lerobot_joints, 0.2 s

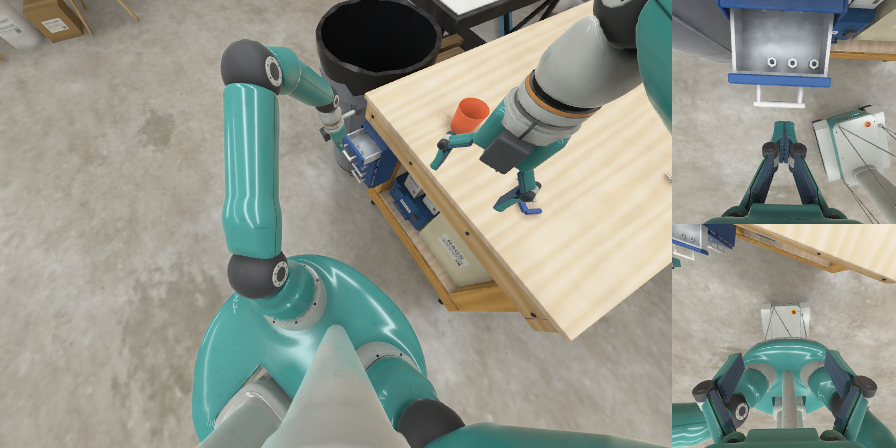R joints -46 22 80 -14 93 47, 372 7 1180, 0 0 -100, 0 -100 0, 96. L joints 26 41 92 -17 30 -35, 540 402 803, 21 -7 -97, -33 -94 0, 0. Torso joints 528. Camera 103 37 1479, 27 24 -93, 66 -75 0
{"right_j1.pos": -45.5, "right_j2.pos": 21.9, "right_j3.pos": 79.8, "right_j4.pos": -13.9, "right_j5.pos": 92.8, "right_j6.pos": 46.6, "right_grip.pos": 100, "left_j1.pos": 26.4, "left_j2.pos": 41.3, "left_j3.pos": 91.6, "left_j4.pos": -16.6, "left_j5.pos": 30.0, "left_j6.pos": -34.9, "left_grip.pos": 0, "t1.pos": 528.1}

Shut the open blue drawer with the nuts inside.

{"right_j1.pos": -45.5, "right_j2.pos": 21.9, "right_j3.pos": 79.9, "right_j4.pos": -13.9, "right_j5.pos": 92.8, "right_j6.pos": 46.6, "right_grip.pos": 100, "left_j1.pos": 28.2, "left_j2.pos": 46.3, "left_j3.pos": 89.3, "left_j4.pos": -18.6, "left_j5.pos": 28.1, "left_j6.pos": -34.6, "left_grip.pos": 0, "t1.pos": 528.1}
